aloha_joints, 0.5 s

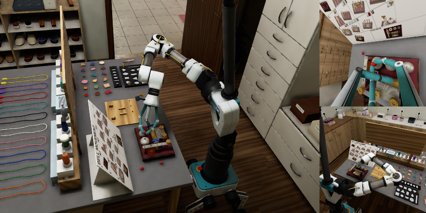R joints 127 58 -102 128 -83 51 12, 504 -14 113, 33 54 -77, -39 -67 -63, 38, tips 0 54 155, 11 4 199, -11 4 199. Torso joints 175. Base. Camera 758 982 1228, -23 -71 -67, -96 26 6
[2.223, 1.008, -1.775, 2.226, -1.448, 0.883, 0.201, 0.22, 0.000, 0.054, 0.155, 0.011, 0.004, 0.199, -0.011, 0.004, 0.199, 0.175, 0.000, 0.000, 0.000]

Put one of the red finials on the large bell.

[2.162, 1.029, -1.785, 2.259, -1.553, 0.760, 0.245, 0.14, 0.000, 0.053, 0.155, 0.002, 0.002, 0.196, -0.002, 0.002, 0.196, 0.176, 0.000, 0.000, 0.000]
